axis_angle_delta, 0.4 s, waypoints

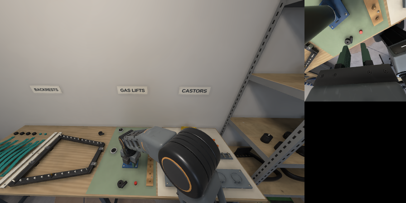R 364 291 182, 0 0 -100, -40 -92 -1, 30. Base. Camera 31 168 766, 87 2 -49, 2 -100 0

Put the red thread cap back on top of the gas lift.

position: -3.1 -1.4 -13.7; rotation: -0.05 -0.10 0.99 1.4
base: 0.0 0.0 0.0
